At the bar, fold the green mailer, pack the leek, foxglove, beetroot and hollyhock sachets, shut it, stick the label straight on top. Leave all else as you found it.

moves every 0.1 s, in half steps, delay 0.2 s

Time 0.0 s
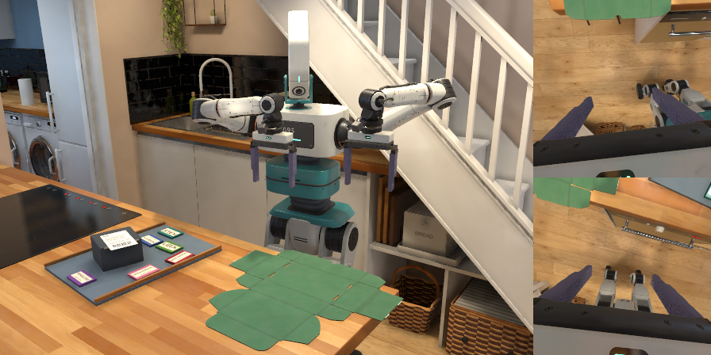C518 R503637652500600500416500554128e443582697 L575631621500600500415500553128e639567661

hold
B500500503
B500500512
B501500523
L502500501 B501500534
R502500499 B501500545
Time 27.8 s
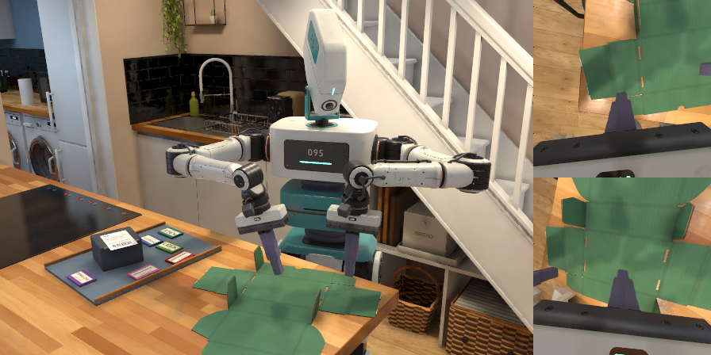C518 R505665552527596489410529533000e433603613 L550664543496600501406496534000e627601554

R511548530 L521540514e513516506
R504538509 L507526504501500498500
R502522501 L500514500
hold
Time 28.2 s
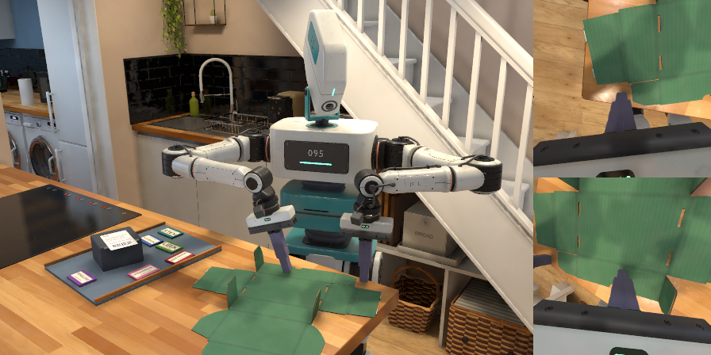C518 R510672566528596490410530533000e430605616 L560672549499600500406499534000e635604558

hold
hold
L489502503
L481506508
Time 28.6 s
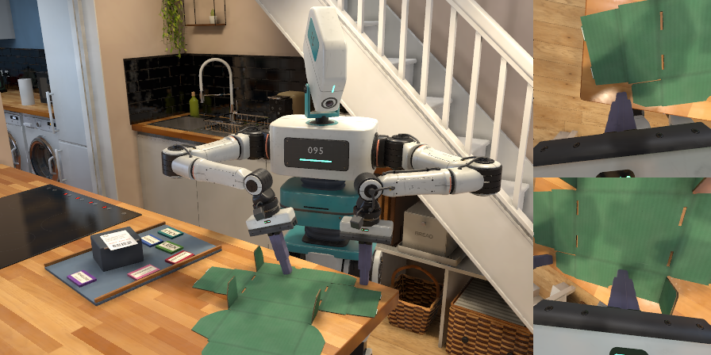C518 R510673565528595489410530533000e430605616 L560674549500600500406500534000e634605557

L481504508
L482504506
L487502503
L487502503503502505500
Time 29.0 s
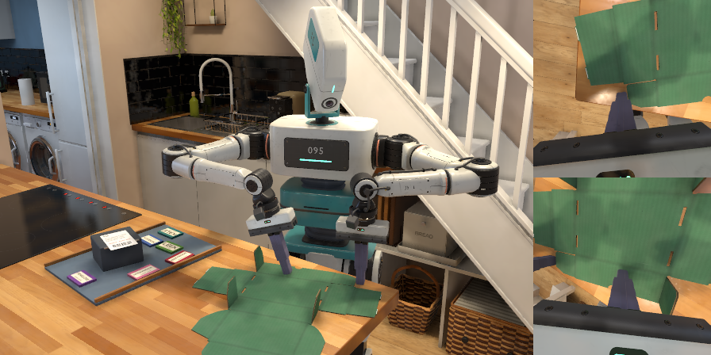C518 R510673565528595489410530533000e430605616 L557674551500600500406500534000e632605556

L485498502508502519500
L484496504514500535500
R504516501 L484492506517500546500
L482490506518502550500
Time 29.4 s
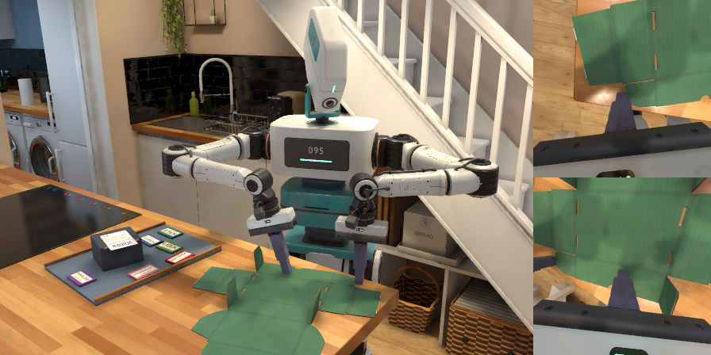C518 R510673566527596489410529533000e430605616 L556674551497600502406496534000e633605557

L480484507517502546500
L475476508513500538500
L466470512
L457468515501500504500
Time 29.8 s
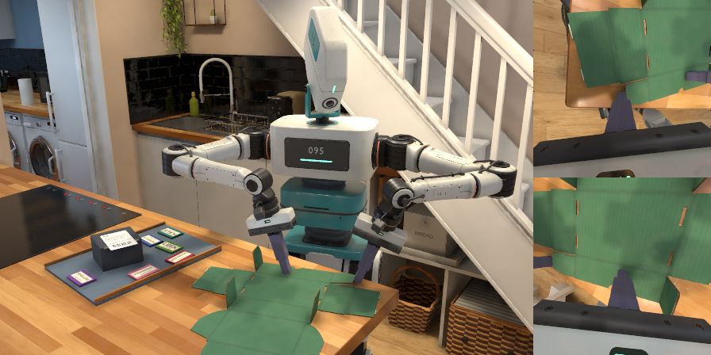C518 R509673566527596490410529533000e430605616 L555672551465593513413463532000e649610567

L450476516498502491500
L453482514494500484500e436476452
L450490516491500479500
L450500518490500477500
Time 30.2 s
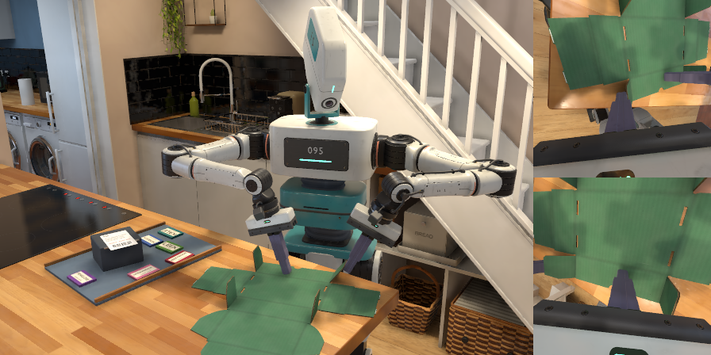C518 R510673566527596489410529533000e430605616 L547665554460591515415458531000e646609565

L452516516492500477500
L459526514493500480500
L471532509496500484500
L480532505498500491500
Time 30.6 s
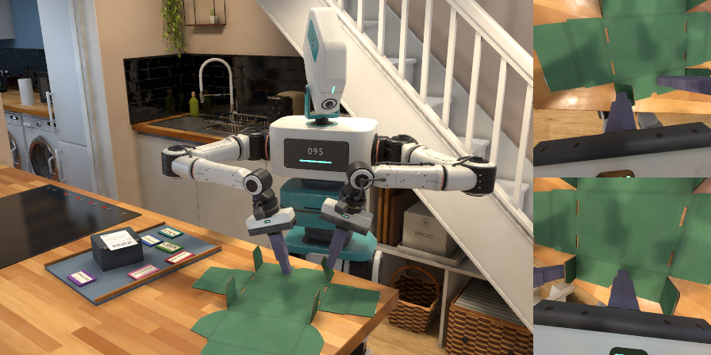C518 R510673566527596489410529533000e430606616 L537665558477597508409476533000e627604554

L489526501499500498500
L492512500
L482464497501500502500
L471420492501504504511
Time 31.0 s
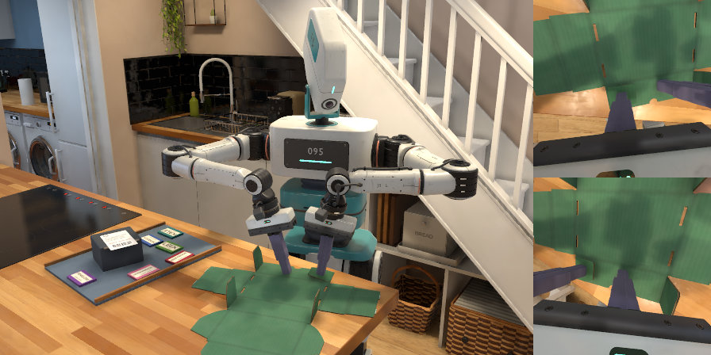C518 R510673566527596489410529533000e430606616 L532672560485599505407484534000e617605551

L484416490497526503500
R504510499 L505434489494548500520
R502476499502502501500 L512460493494554498500e498478501
R500442494502508499515 L513480497494552498509
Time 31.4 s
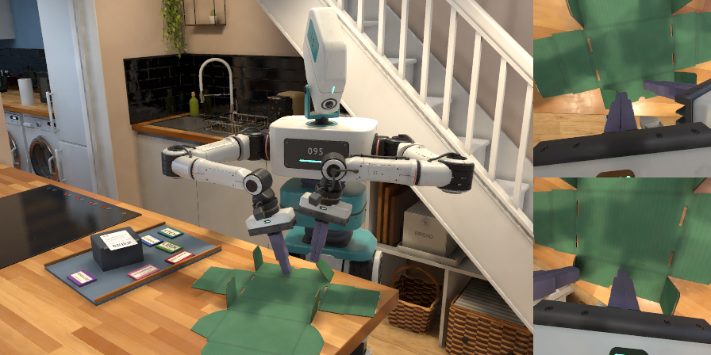C518 R510673566528596489410530533000e430606616 L528659559484598506411483542010e614600551

R490436475511530490500 L515488500494550498500
R481454456521552485529 L515492500492548500509
R477472444523562483500 L513496497492548500500
R477482444523566483535 L515500498494550498509
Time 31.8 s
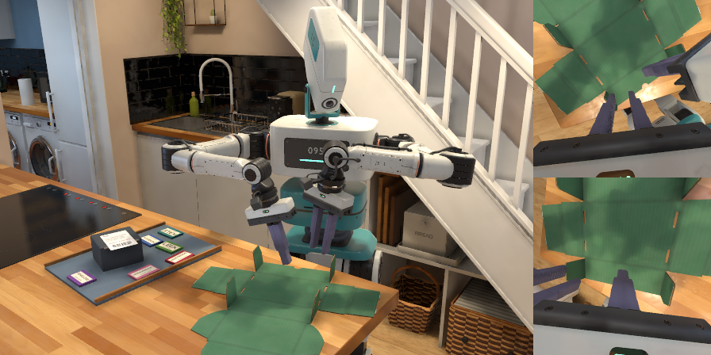C518 R509664563529595490415530544000e430602616 L531652558487599507434486574029e614597551

R477486444524566481500 L515500500494548498500
R477486444524566481513 L515500500494548500509
R484486444523566483500e511494490 L515500498494548500500e508496502
R500488444523564483511e517494484 L515502498494548498509
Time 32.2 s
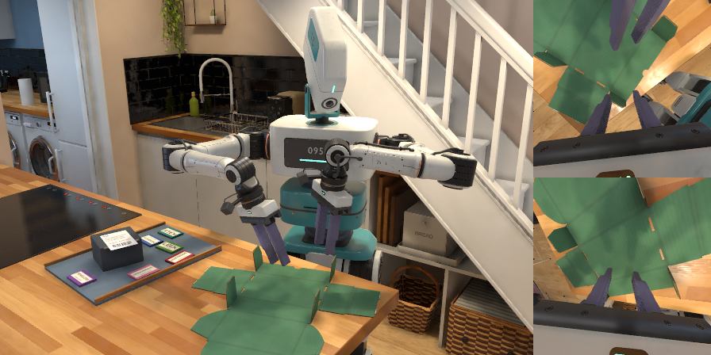C518 R504659551537592492451527583043e431602615 L534652558490599506466491594047e615598551

R537494448521562485500e530494473 L513502499492550498500
R573502451521560485507 L513502499492550500509
R601506456518556486500 L515502498494548500500
R609508465516548488500 L515502498494544500500
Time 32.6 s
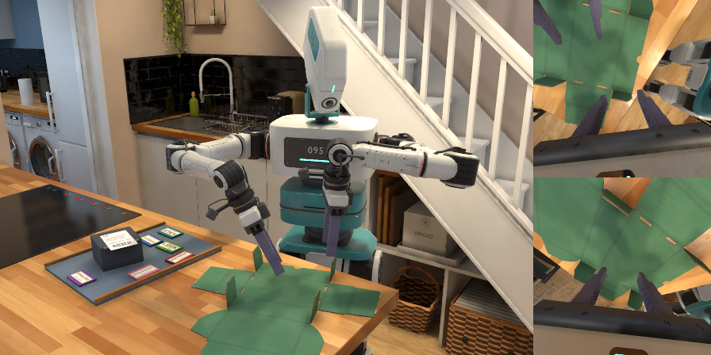C518 R505656539544589488501513599067e435601611 L537652557492600504504496600065e616597551

R569506481508528492500 L508502500496528499500
R522502494
hold
hold
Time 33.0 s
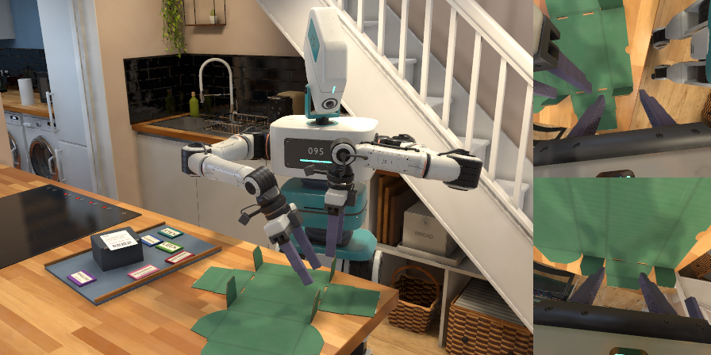C518 R525658531547587483534500594074e447601602 L540652557493600502534500594074e618599552

hold
hold
R499500502
R501500502 L502500501
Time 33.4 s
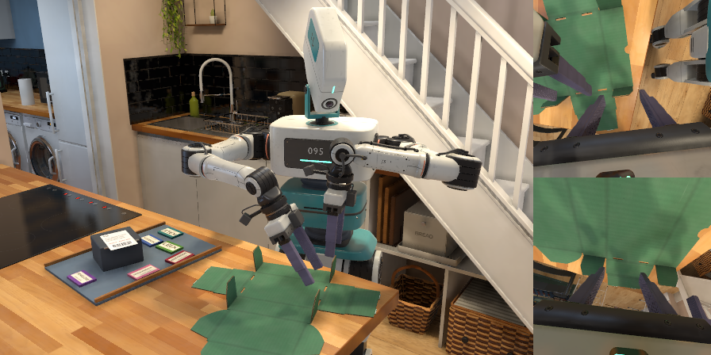C518 R525657531547586483535500594074e447601602 L540652557494600502534500594074e618599552

hold
hold
hold
R497536503 L497530503
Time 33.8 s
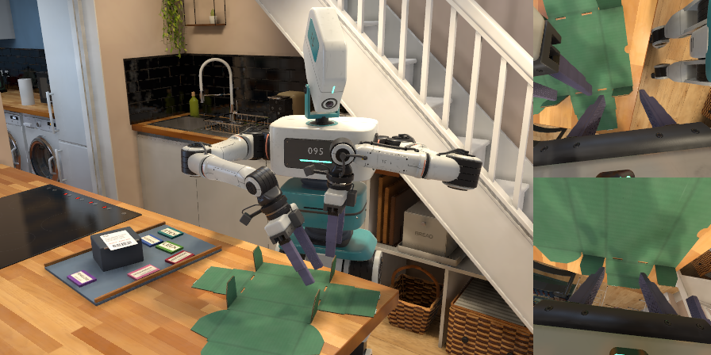C518 R525657532547586483534500594074e447601602 L540652557494600502534500594074e618599552

R495572505 L494558507
R495578503 L495562505
R498562501 L498552499
R501544504 L498532493
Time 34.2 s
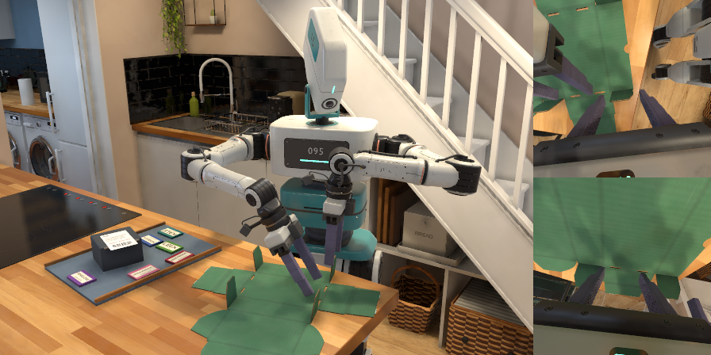C518 R524668532547586483534500594074e446605603 L539660558494600502534500594074e618602551

R501536504 L494512484
R502538507 L493502480
R502540509503500505500 L494496478e496492499
L494486478e496488499
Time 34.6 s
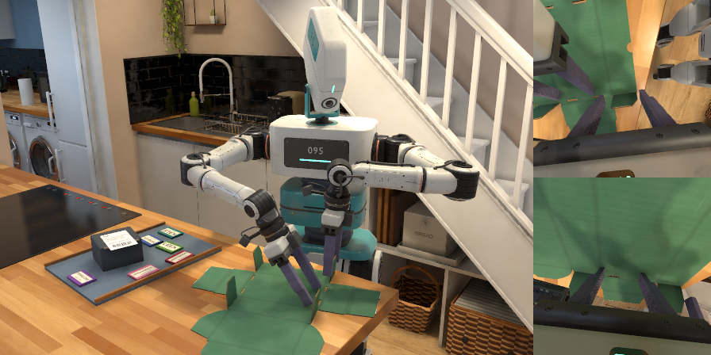C518 R524672532549585482535501594074e445609603 L538666556494600502534500594074e617606551

R502540507 L491480471e496486499
L488480466
L487480462
L486486457
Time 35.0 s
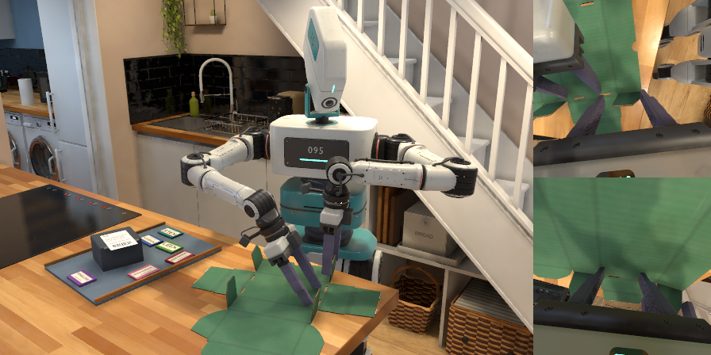C518 R524672532549586482535500594074e445609603 L537663553494600504534499594075e616604551

R501540504 L485492455
L484498452
L484506450
L486514451
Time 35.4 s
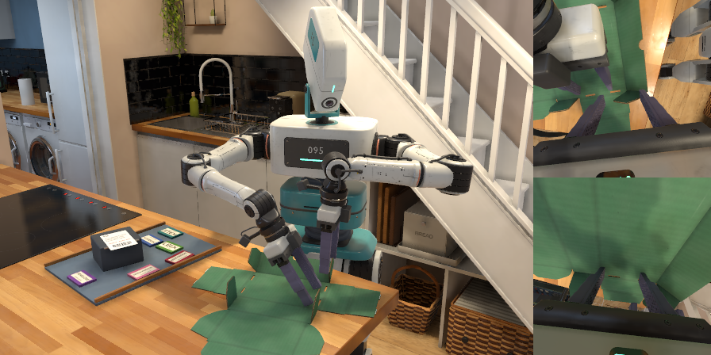C518 R524672532548586482535500594074e446609603 L535658546494600504534498594075e613602550

R501540502 L487522455
R499540502 L489528462
R497534503503500505488 L491534471
R479500515 L496532482
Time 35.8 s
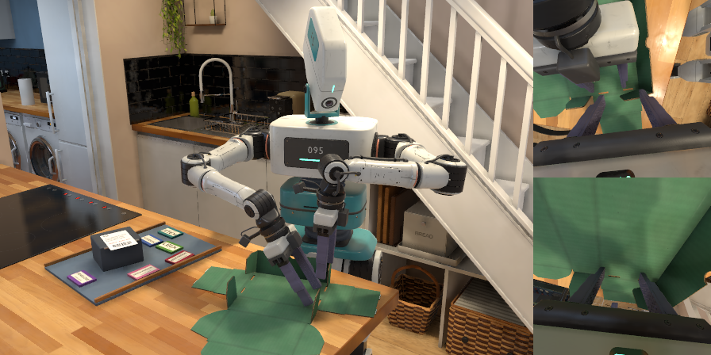C518 R524672532548586482535500594074e446609603 L532658538494600504534498594074e609601550

R463460532503500505474
R461424552502500509500
R479412571503500511485e465428532
R500436585501500502500
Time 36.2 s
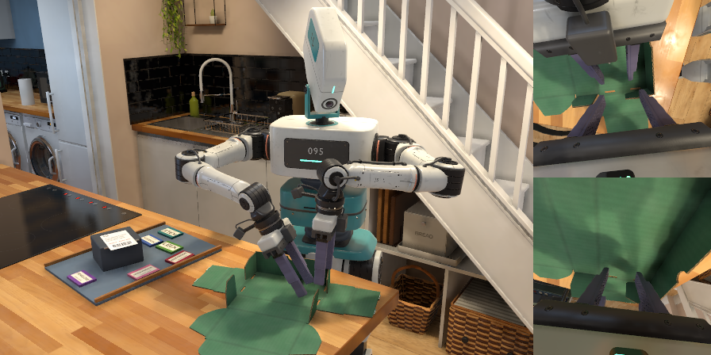C518 R519666537546587483535500594048e441606605 L530659534494600504534499594073e607602550

R514466587498500491494
R515502560501500498500
R510530525506498510496
R507540506506498510500
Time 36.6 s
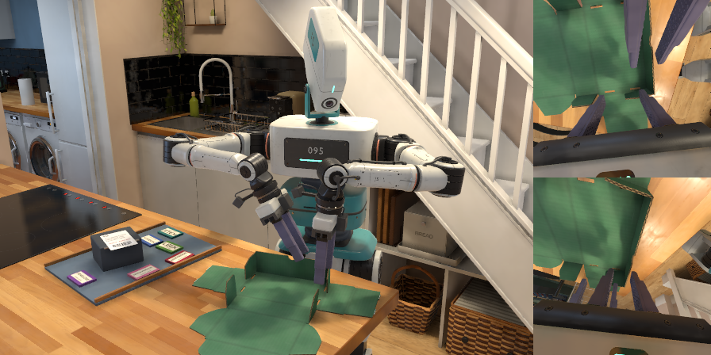C518 R519655555546587482535501594036e432597615 L530659535494600503534499594073e607602550

R502538501503500505468
R500522500
R500508500
hold
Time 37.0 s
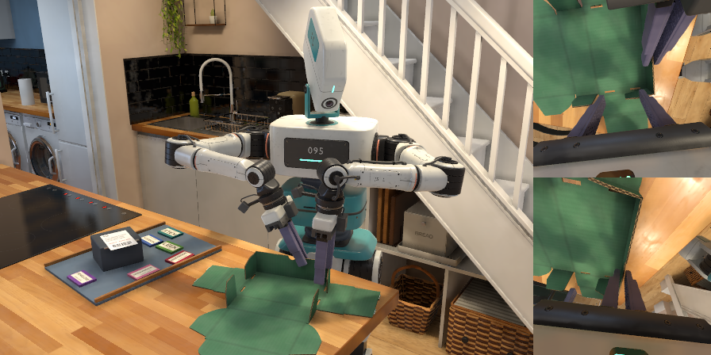C518 R520663557541590484535500594003e433597613 L530659534493600503534499594073e607602550

R501504498
R501512498
R501518498
R501520498
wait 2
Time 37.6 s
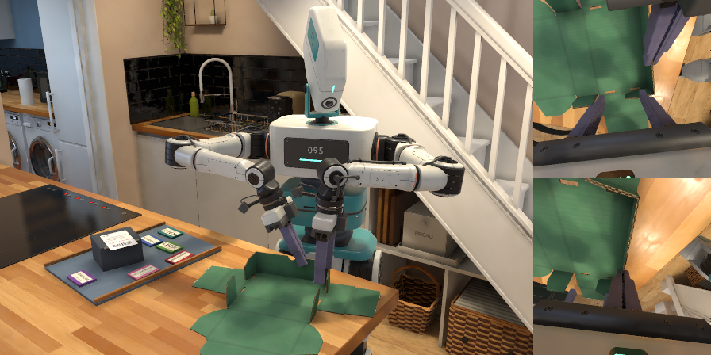C518 R520663557541590484535501594002e433598613 L530659535493600503534500594073e607602550

L502502499500502500500
L498482491
L485474461
L473478431
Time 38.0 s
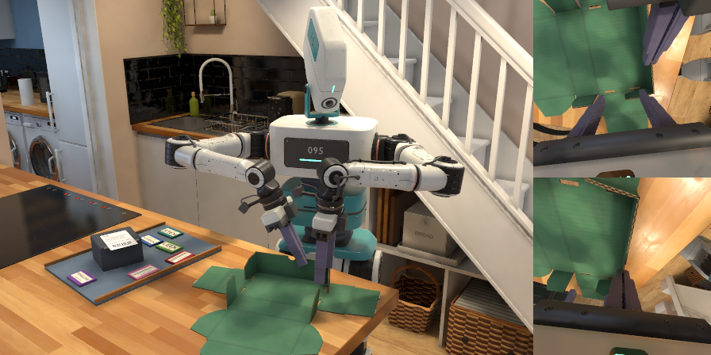C518 R520663557541590484535501594002e433598613 L531658534494600504535499594074e607602550

L467492413e440484501
L469506413
L476522434
L486538459
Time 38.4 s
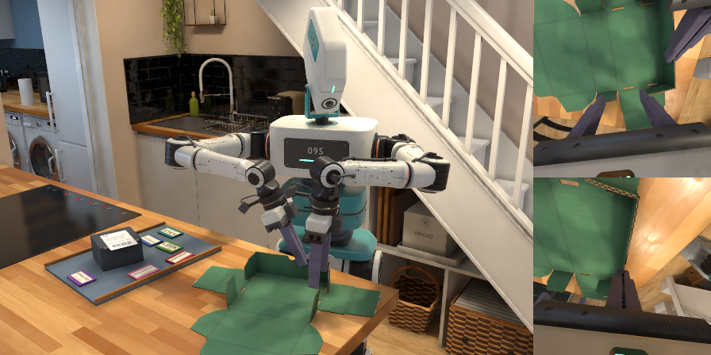C518 R520663557541590484535501594002e433598613 L525655520494600503535499594074e598599549

L493550480
L498552493
L501534504
L507514512
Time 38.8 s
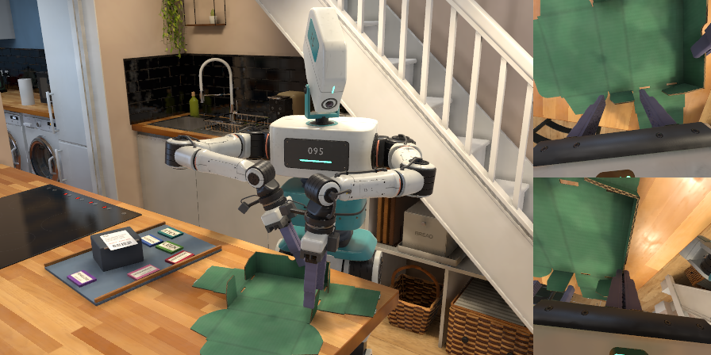C518 R520663557541590484535501594002e433598613 L522663512494600503535499594074e590602550

L509502515
L506496516
L507490520
L509484527
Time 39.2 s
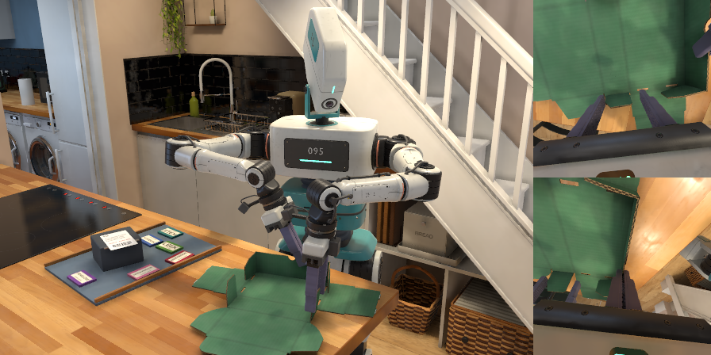C518 R520663557541590484535501594002e433598613 L523665515493600502535501594075e593605549

L511482530
L512484532e520484501
Re501502498 L513490537e520488501
L516496541
